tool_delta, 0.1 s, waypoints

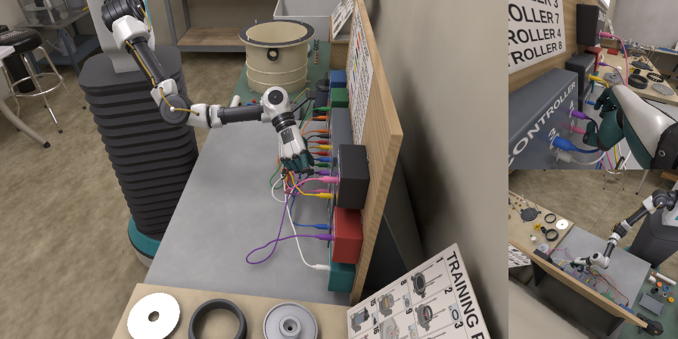R 131 642 753, 50 84 -22, -15 -16 -98, 14, tips 17 26 107, 17 68 108, 6 43 74, -10 40 66, -21 39 59. Base. Camera 1583, -3 64 77, 100 5 0

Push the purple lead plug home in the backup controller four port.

R513499517516498509499t499500500i500500500m500500500r500500500l500500500 B500500500
